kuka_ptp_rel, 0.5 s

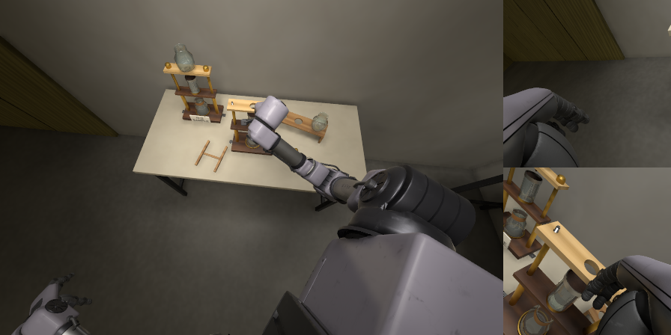R joints 3 23 123 -6 -103 49, 430 -425 335, 0 -1 -100, 67 -75 1, 71, tips 15 4 124, 24 90 126, 5 90 126, -15 90 122, -37 89 109. L joints 21 20 77 22 -62 -5, 593 425 195, 0 0 -100, -100 0 0, 96, tips 15 12 123, 26 -105 124, 5 -106 125, -16 -106 122, -40 -102 103. Torso joints 563. Base. Camera 195 -47 932, 23 -32 -92, -81 -59 0

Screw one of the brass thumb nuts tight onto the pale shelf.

R: PTP_REL {A1 -21.46, A2 9.93, A3 -2.34, A4 4.86, A5 23.43, A6 10.86}
L: PTP_REL {A1 0.05, A2 -0.01, A3 -0.06, A4 0.00, A5 0.02, A6 -0.02}
